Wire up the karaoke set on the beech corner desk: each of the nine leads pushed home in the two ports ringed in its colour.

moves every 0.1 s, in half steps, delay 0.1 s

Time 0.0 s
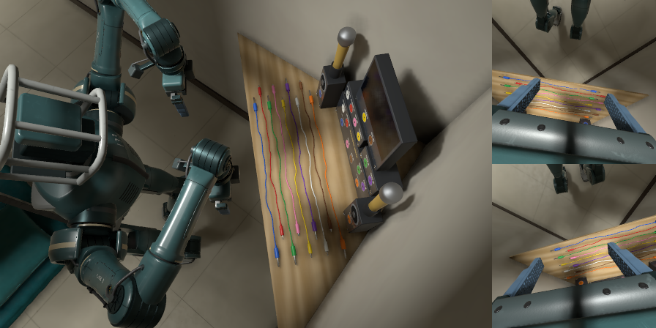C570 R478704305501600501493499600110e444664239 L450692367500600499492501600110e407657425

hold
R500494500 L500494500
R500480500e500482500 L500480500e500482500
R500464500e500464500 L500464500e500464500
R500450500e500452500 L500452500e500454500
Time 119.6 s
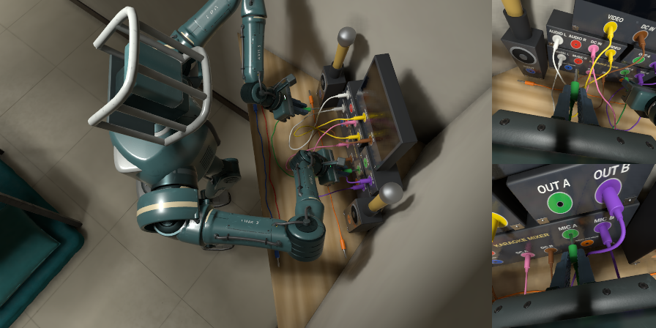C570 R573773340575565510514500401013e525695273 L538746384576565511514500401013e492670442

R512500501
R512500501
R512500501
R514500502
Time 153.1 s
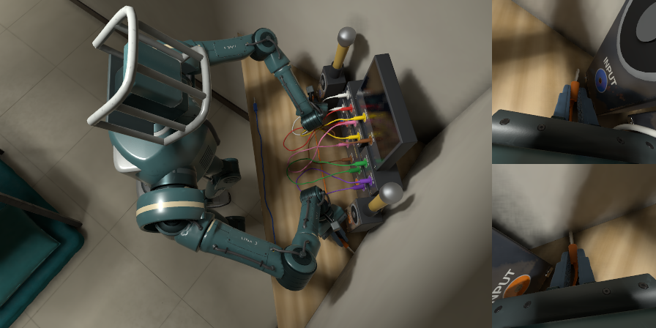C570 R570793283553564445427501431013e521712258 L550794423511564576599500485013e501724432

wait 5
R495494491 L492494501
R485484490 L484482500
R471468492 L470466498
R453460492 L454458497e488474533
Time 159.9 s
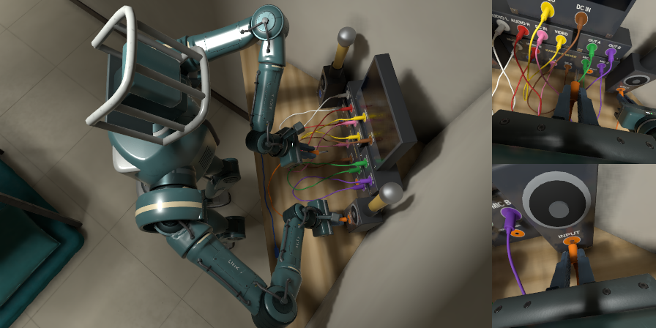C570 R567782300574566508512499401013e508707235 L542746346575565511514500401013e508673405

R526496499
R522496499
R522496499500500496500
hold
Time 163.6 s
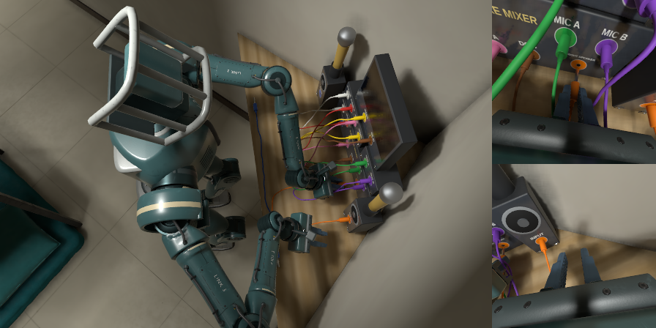C570 R550768282577562490487500401024e493703221 L571787333576564510513500401013e511714390

L512500501
L512500501
L512500501
L510500501
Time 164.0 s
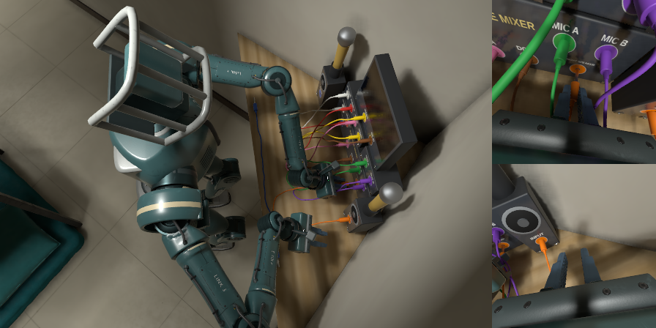C570 R550768282577562490487500401024e493703221 L573787334576564510513500401013e511714390

L512500501
L512500501
L512500501
L512500501
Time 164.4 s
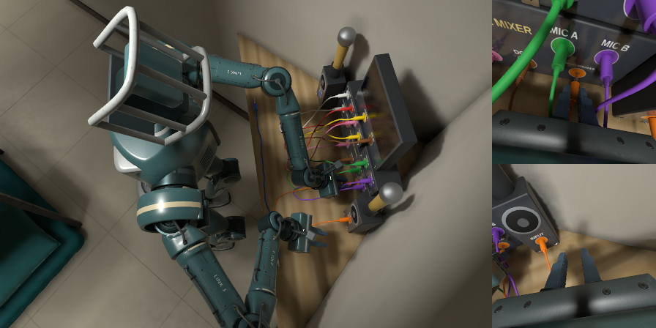C570 R550768282577562490487500401024e493703221 L576787334576565510513500401013e511714390

L514500502
L516500502
L514500502
L514500502
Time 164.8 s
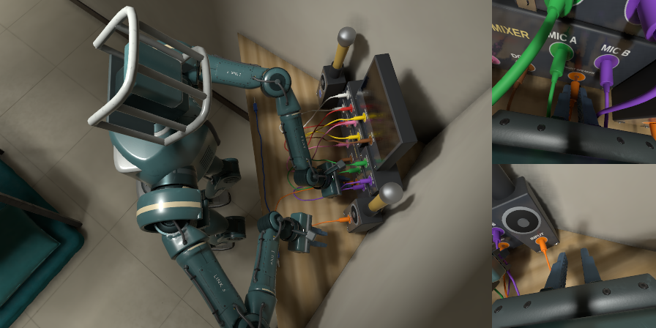C570 R550768282577562490487500401024e493703221 L577787334576565510513500401013e511715389

L518500502
L522500503
L524500505
L526500505
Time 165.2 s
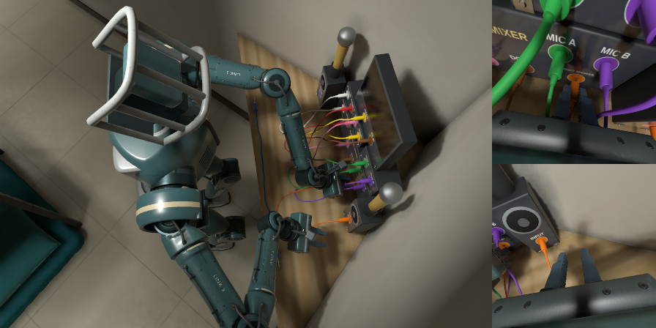C570 R550768282577562490487500401024e493703221 L579787334575565510513500401013e511715389

L524498505
L521498507
L523498507
hold
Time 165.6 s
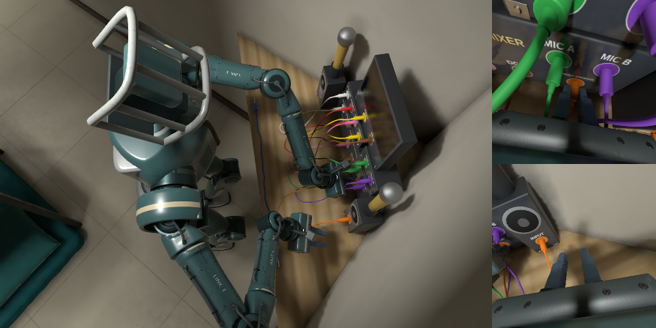C570 R550768282578562490487500401024e493703221 L581787334575565510513500401013e511715388

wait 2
L512498503
L504498502500500496511
L502498502
hold
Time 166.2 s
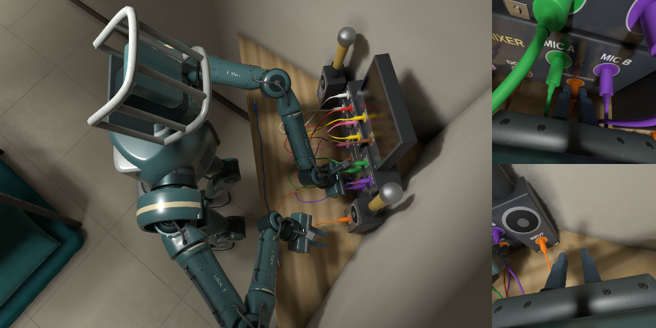C570 R550768282577562490487500401024e493703221 L581787334575565510513500401013e511715389

L498500498
L496500498
L488494499
L476486497
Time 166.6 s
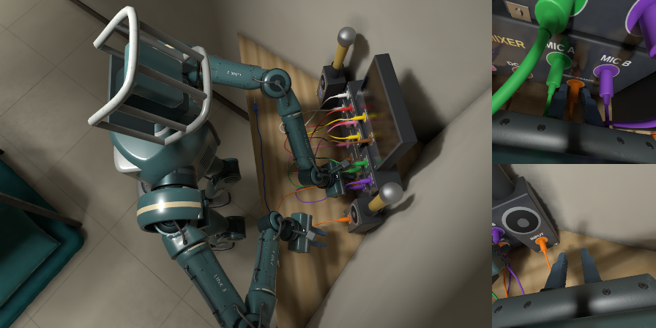C570 R550768282577562490487500401024e493703221 L581787335576564510513500401024e511715389

L462470498500494500500
L448454500500488500500
L439434501500480500500e506456501
L433422504500474500500e503450492
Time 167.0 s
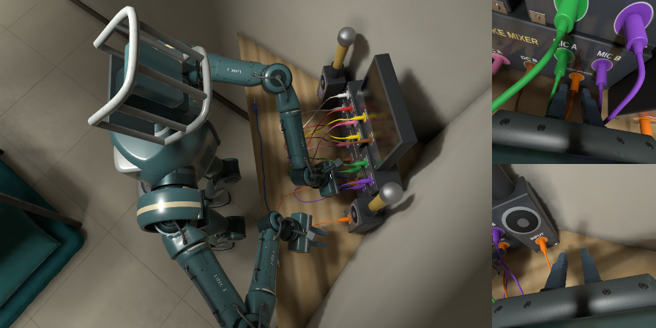C570 R550768282577562490487500401024e493703221 L573781334575564513517500401024e512711391

L433412506502468500500
L437408509502462500500
L438416513502460500500
L439422521502460500500
